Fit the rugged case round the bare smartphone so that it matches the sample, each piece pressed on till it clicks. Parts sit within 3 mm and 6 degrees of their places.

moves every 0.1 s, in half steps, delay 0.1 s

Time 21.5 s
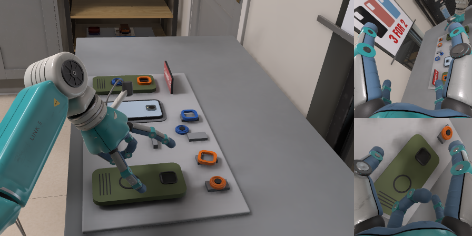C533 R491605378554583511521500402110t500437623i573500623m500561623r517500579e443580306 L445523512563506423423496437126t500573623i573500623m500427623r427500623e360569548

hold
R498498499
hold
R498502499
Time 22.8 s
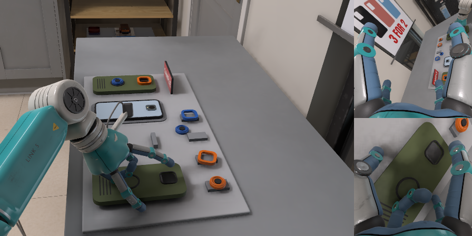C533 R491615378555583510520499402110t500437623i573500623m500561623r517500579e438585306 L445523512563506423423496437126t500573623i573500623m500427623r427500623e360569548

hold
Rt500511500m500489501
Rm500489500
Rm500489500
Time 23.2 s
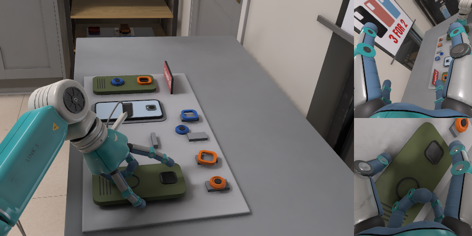C533 R491615378555583510520499402088t500449623i573500623m500550624r517500579e438585306 L445523512563506423423496437126t500573623i573500623m500427623r427500623e360569548

Rm500489500
Rt500503500m500489499
Rt500506500m500489499
R498498499t500508500m500489499
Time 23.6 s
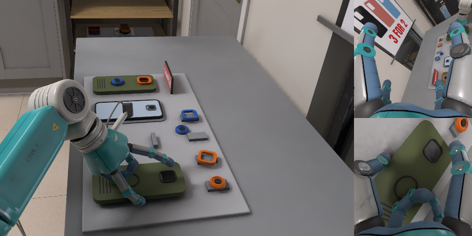C533 R491615378555583510520499402083t500448623i573500623m500544624r517500579e438585306 L445523512563506423423496437126t500573623i573500623m500427623r427500623e360569548

Rt500511499
Rt500513499
Rt500514499
R498496499
R498488499
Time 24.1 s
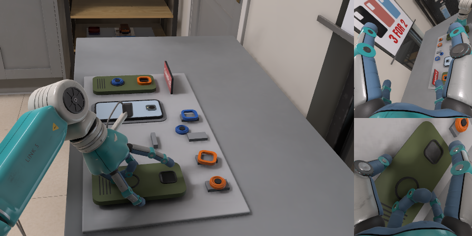C533 R491615378555583510520499402082t500451623i573500623m500547625r517500579e438585305 L445523512563506423423496437126t500573623i573500623m500427623r427500623e360569548

R500476500e509488497
R500462500e516484498
R497456508e520488506
R491464535e530504535
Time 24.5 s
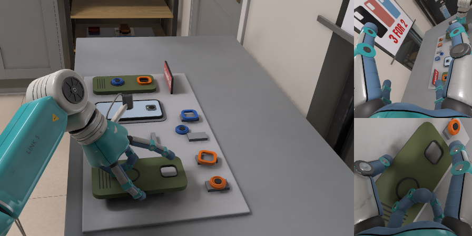C533 R491610378555583510520499402082t500452623i573500623m500547625r517500579e440582305 L445523512563507423423496437126t500573623i573500623m500427623r427500623e360569548

R486476568e537518566
R481490591e539526589
R482500601e535526601
R480504605e527524606
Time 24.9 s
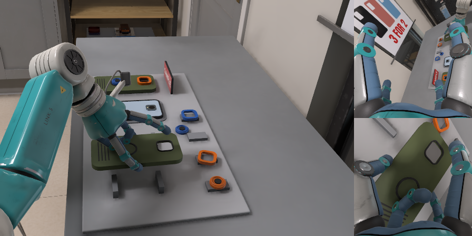C533 R488606394555583510520499402082t500452623i573500623m500548625r517500579e447585318 L445523512563507423423496437126t500573623i573500623m500427623r427500623e360569548

R479504606502500501500e520518606
R480504605e514512604
R480504600500500500500e510508599
R481504589e504502587
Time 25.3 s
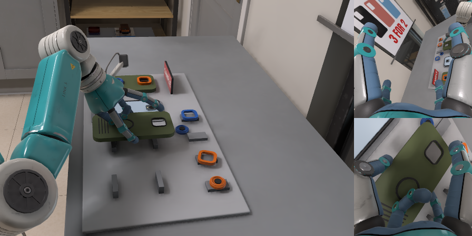C533 R485607414555583511520500402082t500452623i573500623m500548625r517500579e452589341 L445523512563507423423496437126t500573623i573500623m500427623r427500623e360569548

R484502574e500498570
R488500553
R492500533
R496498517
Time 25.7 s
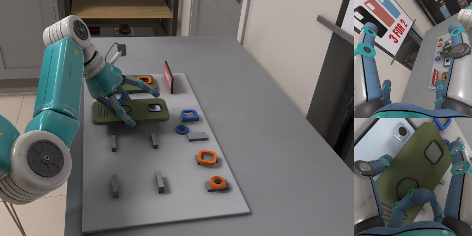C533 R481609431555583510519499402082t500452623i573500623m500548625r517500579e453589356 L445523512563507423423496437126t500573623i573500623m500427623r427500623e360569548

hold
hold
hold
R494500515e489508519
R491506535e476516539
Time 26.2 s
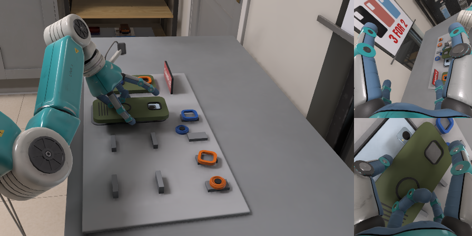C533 R481609432555583510520499402082t500452623i573500623m500548625r517500579e453589359 L445523512563507423423496437126t500573623i573500623m500427623r427500623e360569548

R488510550498500499500e465522556
R488512553e460520560
R491516538498500499500e464518543
R494516520e474514521
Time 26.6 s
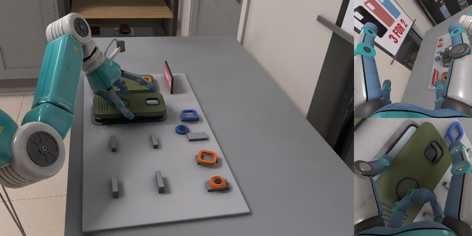C533 R479611442555583510519499402082t500452623i573500623m500548625r517500579e446593369 L445523512563506423423496437126t500573623i573500623m500427623r427500623e360570548

R497512505e482512509
R497508501e483510503
R498506499e483510503
R498504499e486510503
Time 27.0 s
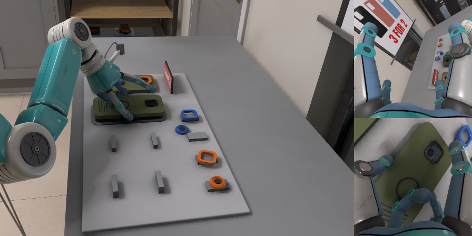C533 R479614444555583509519498402082t500452623i573500623m500548625r517500579e441596372 L445523512563507423423496437126t500573623i573500623m500427623r427500623e360569548

R498504499
R500502500
hold
R498498499
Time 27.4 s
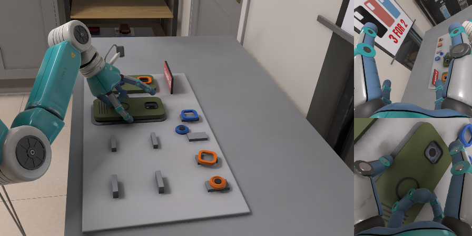C533 R479616444555583509520498402082t500452623i573500623m500548625r517500579e439597372 L445523512563506423423496437126t500573623i573500623m500427623r427500623e360570548

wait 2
Rt500491500m500509500
Rt500487499m500511499
Rt500484497m500511499
Rt500492499m500508499
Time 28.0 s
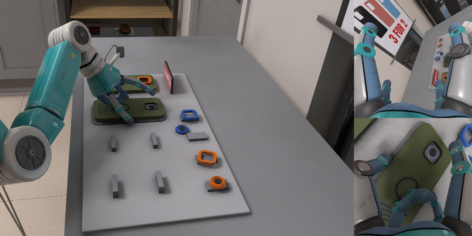C533 R479616444555583509520498402094t500445623i573500623m500553625r517500579e439597372 L445523512563506423423496437126t500573623i573500623m500427623r427500623e360569548

Rt500501501m500501499
Rt500506502
Rm500497499
Rt500504501
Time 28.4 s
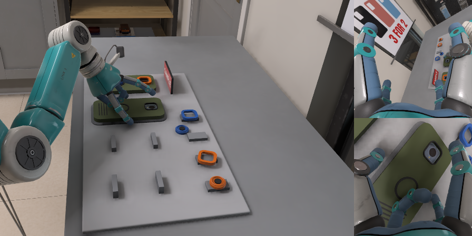C533 R479616444555583509520498402104t500440623i573500623m500558623r517500579e439597372 L445523512563506423423496437126t500573623i573500623m500427623r427500623e360569548

hold
Rt500501500
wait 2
R500488500
R502480501502500501500
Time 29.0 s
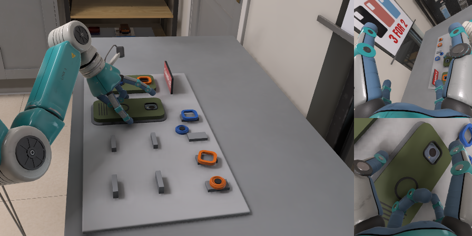C533 R479616444555583509520498402098t500444623i573500623m500556623r517500579e439597372 L445523512563506423423496437126t500573623i573500623m500427623r427500623e360569548

R502476501
R500480500
R500488500
hold
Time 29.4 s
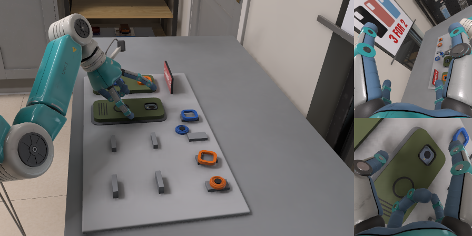C533 R479612444555583510520499402098t500444623i573500623m500556623r517500579e440596373 L445523512563506423423496437126t500573623i573500623m500427623r427500623e360569548

R499496497
hold
Rt500513500m500491500
Rt500519500m500489500
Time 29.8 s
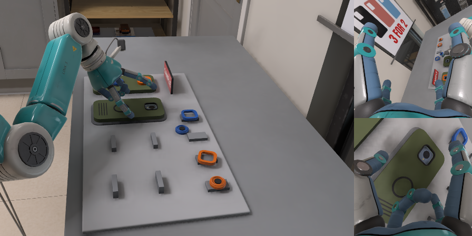C533 R479612444555583510520499402098t500444623i573500623m500556623r517500579e440596373 L445523512563506423423496437126t500573623i573500623m500427623r427500623e360569548

Rt500517500m500489500
Rt500514500m500491500
Rm500492500
Rm500492501
